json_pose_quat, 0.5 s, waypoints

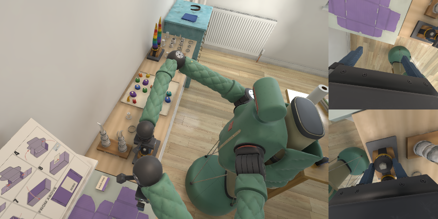R 630 248 124, -1 0 -100, 100 -4 -1, 50. L 545 524 348, 0 0 -100, 0 -100 0, 110. Base. Camera 502 732 1102, 7 -63 -77, -97 -23 10
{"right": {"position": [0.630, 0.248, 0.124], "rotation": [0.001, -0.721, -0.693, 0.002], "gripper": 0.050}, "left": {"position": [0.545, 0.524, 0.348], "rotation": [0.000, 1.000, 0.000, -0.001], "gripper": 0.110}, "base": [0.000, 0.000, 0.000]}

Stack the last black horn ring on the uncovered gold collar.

{"right": {"position": [0.631, 0.248, 0.124], "rotation": [0.001, -0.721, -0.693, -0.001], "gripper": 0.071}}
